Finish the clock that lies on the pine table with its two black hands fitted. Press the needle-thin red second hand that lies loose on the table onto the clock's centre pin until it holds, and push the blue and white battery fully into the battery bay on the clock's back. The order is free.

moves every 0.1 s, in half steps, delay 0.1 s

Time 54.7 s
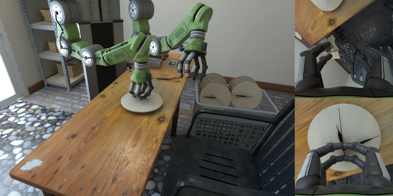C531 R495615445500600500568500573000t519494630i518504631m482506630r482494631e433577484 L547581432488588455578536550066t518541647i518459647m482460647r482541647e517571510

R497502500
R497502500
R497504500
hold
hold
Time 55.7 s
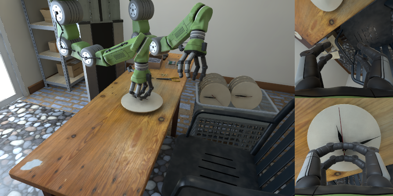C531 R495616445500600500568500573000t519494630i518504631m482506630r482494631e433578484 L547581432488588455578536550066t518541647i518459647m482460647r482541647e517571510

hold
Re499476502
hold
R497500500
hold
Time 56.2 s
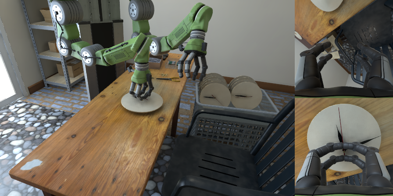C531 R495616445500600500568500573000t519494630i518504631m482506630r482494631e433577484 L547581432488588455578536550066t518541647i518459647m482460647r482541647e517571510

hold
hold
R499502502i500495496r500506497
hold
hold
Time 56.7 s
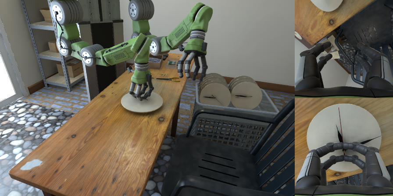C531 R495616445500600500568500573000t519494630i518504631m482506630r482494631e433577484 L547581432488588455578536550066t518541647i518459647m482460647r482541647e517571510

hold
hold
R497506500
R497510500
R497512500
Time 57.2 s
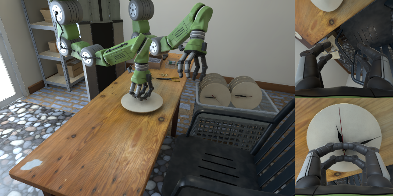C531 R495616445500600500568500573000t519494630i518505630m482505630r482494631e433578484 L547581432488588455578536550066t518541647i518459647m482460647r482541647e517571510

R497512500
R497514500
R497516500
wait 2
R497510500
R497504500
